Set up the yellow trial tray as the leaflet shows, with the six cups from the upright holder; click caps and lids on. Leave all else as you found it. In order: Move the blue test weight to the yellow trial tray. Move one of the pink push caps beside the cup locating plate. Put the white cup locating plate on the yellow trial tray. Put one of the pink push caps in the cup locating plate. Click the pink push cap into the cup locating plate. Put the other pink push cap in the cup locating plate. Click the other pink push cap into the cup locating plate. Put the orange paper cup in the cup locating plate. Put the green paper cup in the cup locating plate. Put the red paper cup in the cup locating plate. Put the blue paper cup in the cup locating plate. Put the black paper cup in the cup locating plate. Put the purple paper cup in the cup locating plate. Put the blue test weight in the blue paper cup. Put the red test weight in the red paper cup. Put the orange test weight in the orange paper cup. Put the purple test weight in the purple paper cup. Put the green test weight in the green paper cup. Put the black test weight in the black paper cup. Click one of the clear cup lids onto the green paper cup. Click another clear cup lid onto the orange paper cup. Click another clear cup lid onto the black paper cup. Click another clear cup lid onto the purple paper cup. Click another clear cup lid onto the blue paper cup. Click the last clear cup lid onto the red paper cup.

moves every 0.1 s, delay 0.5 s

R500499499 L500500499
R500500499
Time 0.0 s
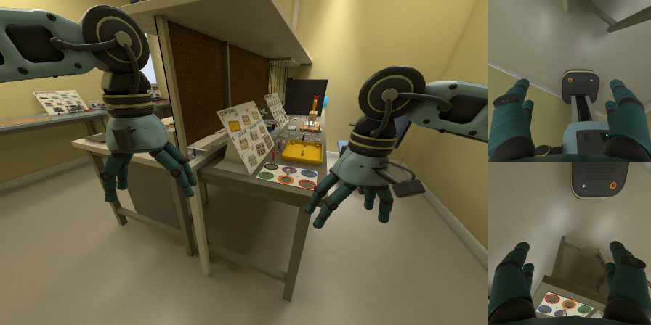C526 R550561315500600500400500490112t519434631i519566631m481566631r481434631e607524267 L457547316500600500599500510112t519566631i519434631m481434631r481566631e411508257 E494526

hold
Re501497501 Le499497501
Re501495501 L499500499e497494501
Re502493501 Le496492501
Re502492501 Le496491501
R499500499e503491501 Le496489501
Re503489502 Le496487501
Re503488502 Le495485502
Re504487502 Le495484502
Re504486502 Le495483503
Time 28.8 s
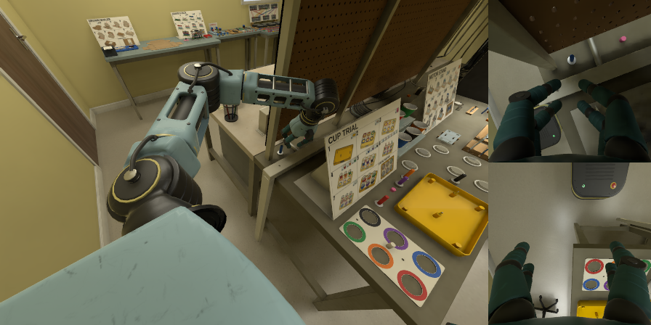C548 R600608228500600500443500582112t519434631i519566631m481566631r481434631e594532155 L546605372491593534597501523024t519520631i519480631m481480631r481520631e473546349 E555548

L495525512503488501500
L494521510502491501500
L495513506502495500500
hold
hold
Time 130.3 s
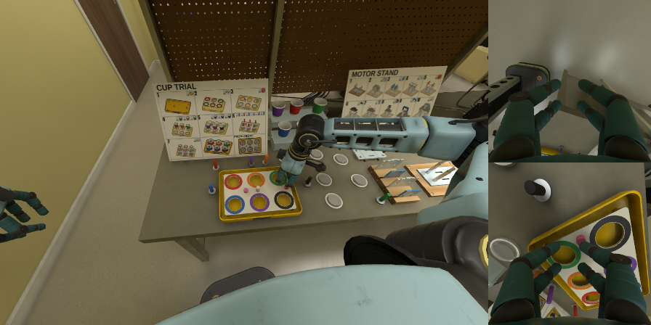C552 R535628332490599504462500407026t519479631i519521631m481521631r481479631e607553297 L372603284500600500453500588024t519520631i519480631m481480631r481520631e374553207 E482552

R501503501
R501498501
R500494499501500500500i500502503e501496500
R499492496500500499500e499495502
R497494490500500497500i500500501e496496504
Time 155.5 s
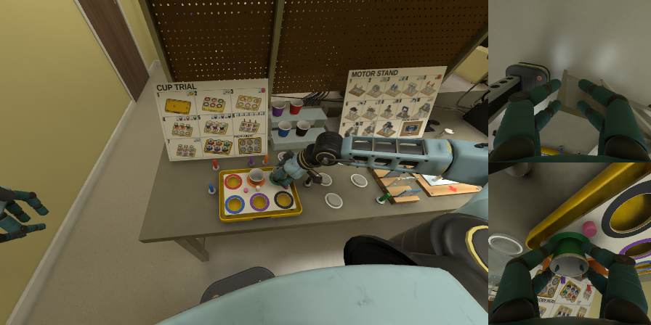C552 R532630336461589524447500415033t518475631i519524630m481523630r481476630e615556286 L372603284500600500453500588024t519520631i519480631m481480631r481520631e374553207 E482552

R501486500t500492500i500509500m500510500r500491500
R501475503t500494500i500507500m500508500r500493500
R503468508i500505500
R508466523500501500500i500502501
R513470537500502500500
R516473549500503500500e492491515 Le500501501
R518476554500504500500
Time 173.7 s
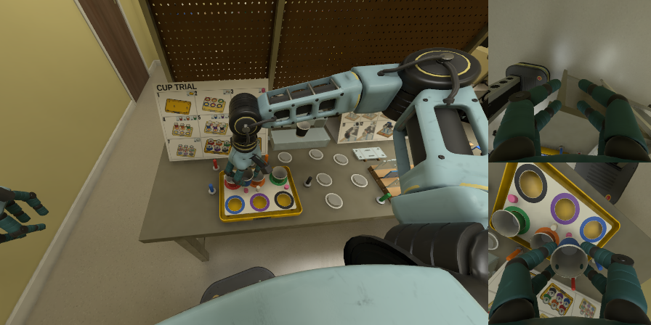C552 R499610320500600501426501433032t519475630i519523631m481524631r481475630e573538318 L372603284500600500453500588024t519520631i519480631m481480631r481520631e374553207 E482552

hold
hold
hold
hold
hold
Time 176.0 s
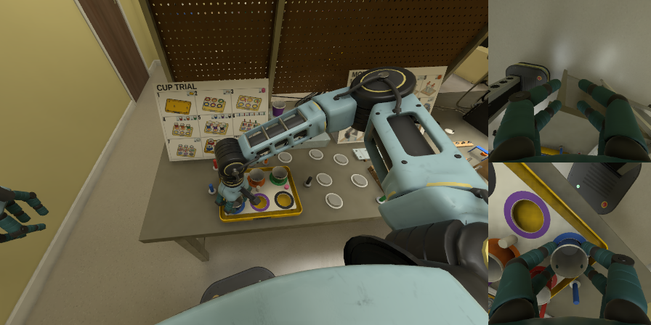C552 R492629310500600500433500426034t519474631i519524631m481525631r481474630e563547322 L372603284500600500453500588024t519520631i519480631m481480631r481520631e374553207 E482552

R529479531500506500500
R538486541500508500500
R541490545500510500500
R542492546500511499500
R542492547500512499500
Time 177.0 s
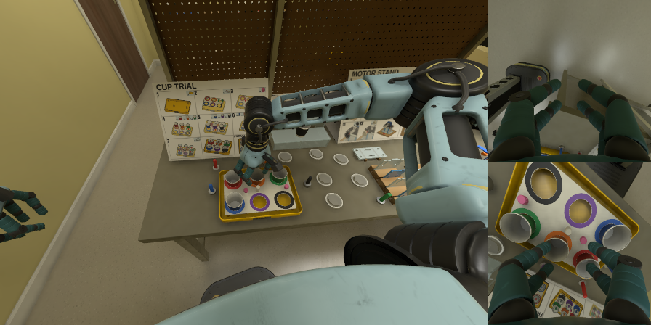C552 R509615329499600499423499437051t519467630i519534631m481533631r481466630e581541316 L372602284500600500453500588024t519520631i519480631m481480631r481520631e374553207 E482552

R542493547501514499500
R542492547501514499500
R542492547501514500500
R543492546501513500500
R542492546501512499500e488499508
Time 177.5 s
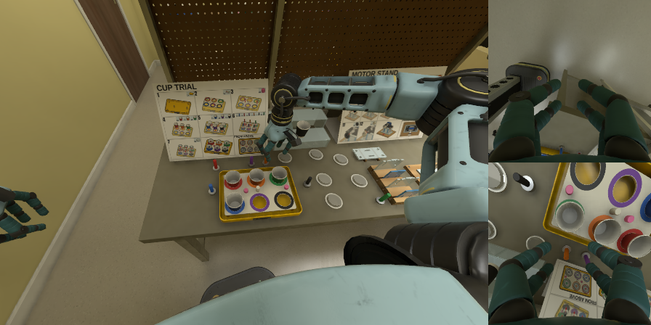C552 R528612350499600499411499455051t519467630i519534631m481534631r481466630e591543311 L372603284500600500453500588024t519520631i519480631m481480631r481520631e374553207 E482552

R542492547501511499500e482498511
R540492545501509499500
R534493538501507499500
R526495528502505499500
R515497516
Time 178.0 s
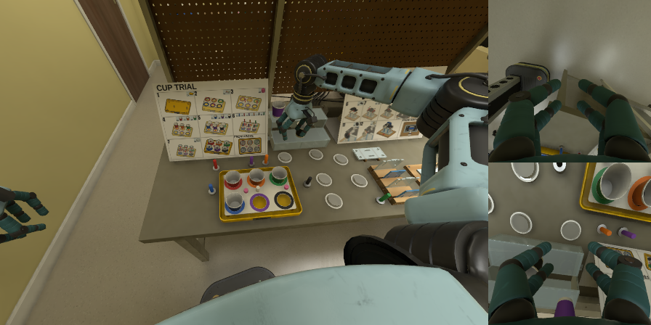C552 R546608371499600499403499474051t519467630i519534631m481534631r481466630e593544310 L372603284500600500453500588024t519520631i519480631m481480631r481520631e374553207 E482552

hold
hold
hold
hold
hold
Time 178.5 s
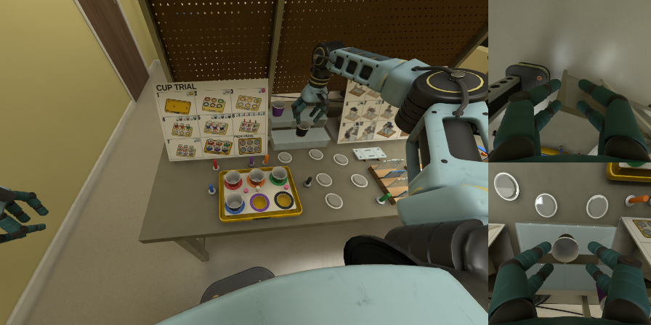C552 R561606388499600499401499486051t519467630i519534631m481534631r481466630e584544314 L372603284500600500453500588024t519520631i519480631m481480631r481520631e374553207 E482552

hold
R500508499
R501516499
R501523499
R501525499500500500500
R501524498
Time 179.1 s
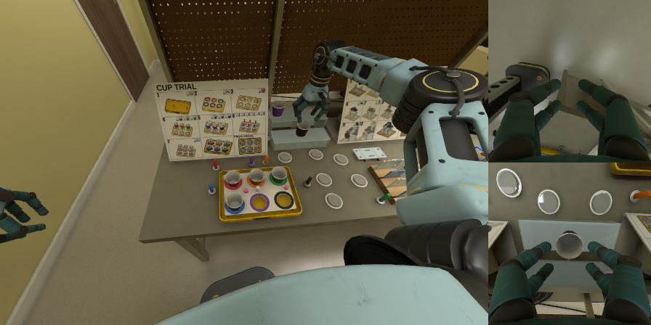C552 R562606389500600500401500486051t519467630i519534631m481534631r481466630e583544315 L372603284500600500453500588024t519520631i519480631m481480631r481520631e374553207 E482552

R500520498
R500512499
R500506499
hold
hold
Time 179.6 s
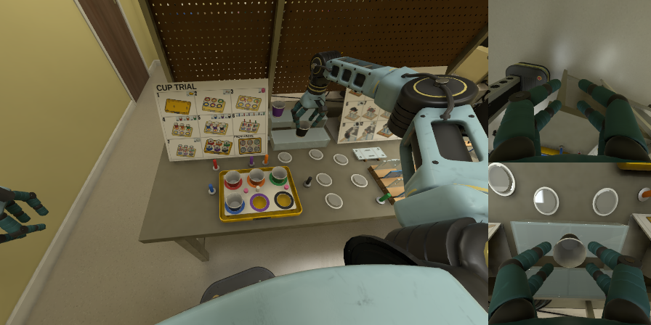C552 R562614389500600500401500486051t519467630i519534631m481534631r481466630e583547316 L372603284500600500453500588024t519520631i519480631m481480631r481520631e374553207 E482552

hold
Rt500505500i500494500m500494500r500505500
R501499499t500501500i500498500m500498500r500502500
Rt500504500i500493500m500493500r500507500
Rt500504500r500504500
Rr500504500
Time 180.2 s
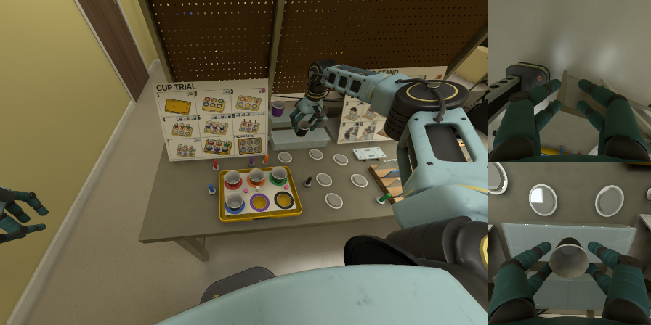C552 R562618389500600500401500486051t519467630i519534631m481534631r481466630e583550316 L372603284500600500453500588024t519520631i519480631m481480631r481520631e374553207 E482552

Rt500504500i500495500m500496500r500504500
Rt500499500m500499500r500504500
Rt500501500i500499500m500499500r500501500
Rt500504500i500494499m500493499r500505499
Rt500506499i500492498m500492498r500508498
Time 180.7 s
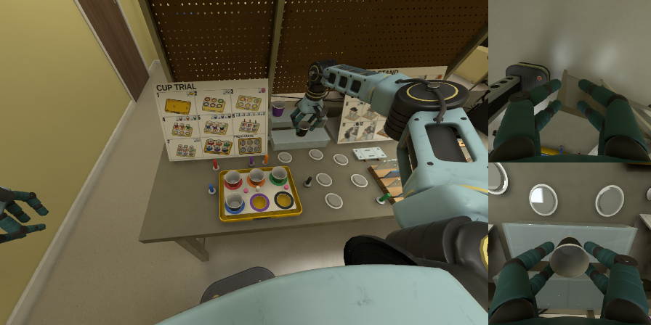C552 R562618389500600500401500486040t519472631i519528631m481527631r481472631e583550316 L372603284500600500453500588024t519520631i519480631m481480631r481520631e374553207 E482552

R500498498i500491498m500491498r500509498
R499489496
R498481492
R492479476
R486484459r500506499
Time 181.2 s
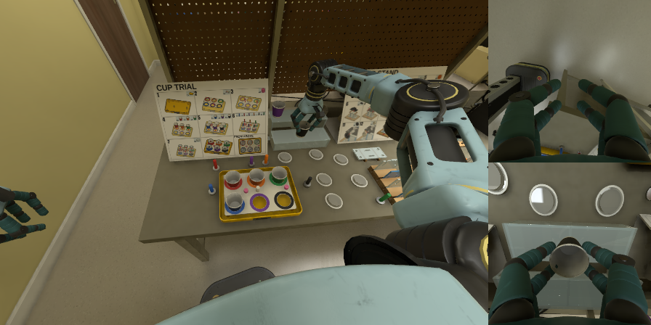C552 R562618389500600500401500486036t519473631i519525631m481525631r481474631e583550316 L372603284500600500453500588024t519520631i519480631m481480631r481520631e374553207 E482552

R481490445
R479495439
R478498436
R478499436
R477499436e520501481
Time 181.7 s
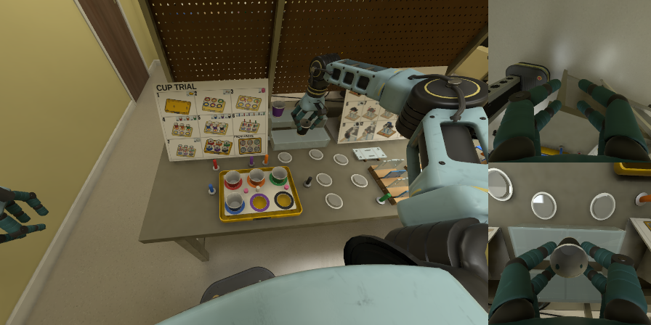C552 R560613384500600500401500486033t519474630i519524631m481524631r481476630e586547314 L372603284500600500453500588024t519520631i519480631m481480631r481520631e374553207 E482552

R477499436e516499483
R477499435e514502485
R477499435e512503487
R478499436
R478502437
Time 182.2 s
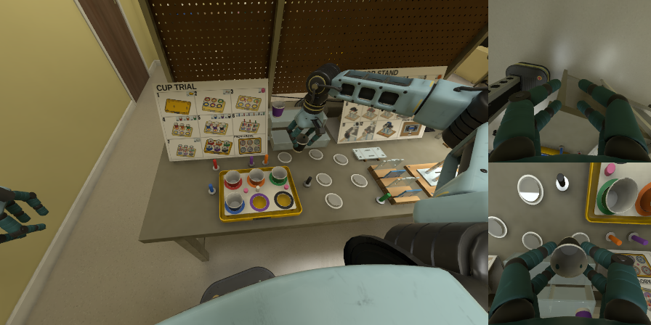C552 R551611358500600501401501486033t519474630i519523631m481524630r481476631e602546303 L372603284500600500453500588024t519520631i519480631m481480631r481520631e374553207 E482552

R479509441
R482518448
R488525464
R495527480
R499520492
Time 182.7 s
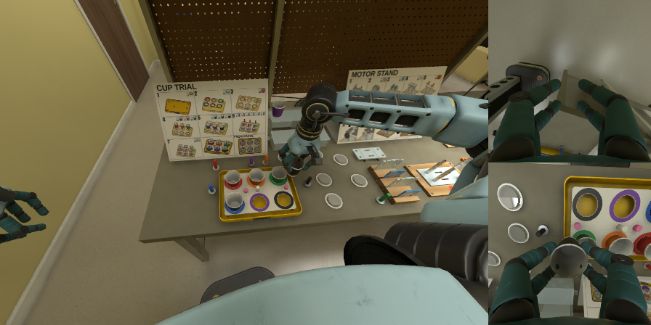C552 R540610331500600501401501486033t519474630i519523631m481524630r481476631e608546296 L372603284500600500453500588024t519520631i519480631m481480631r481520631e374553207 E482552

hold
hold
hold
hold
hold
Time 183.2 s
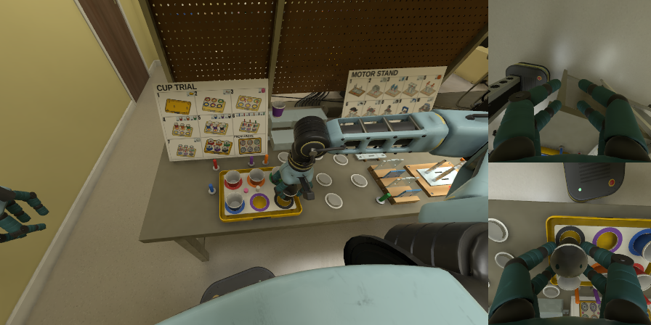C552 R534619314500600500401501486033t519474630i519523631m481524630r481476631e607548297 L372603284500600500453500588024t519520631i519480631m481480631r481520631e374553207 E482552

hold
R500509499
R500519499
R500525499
R500523499
R500515500
hold
